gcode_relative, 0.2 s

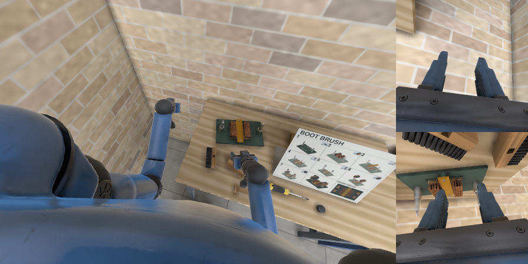R 440 -79 146, 60 22 -77, -34 94 -1, 48. L 604 316 179, 63 15 -77, -24 97 -1, 46. Base. Head 17 59. Camera 97 28 874, 49 14 -86, 29 -96 0

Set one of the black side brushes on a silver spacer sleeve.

M100 (base) 3.2 13.9 3.0
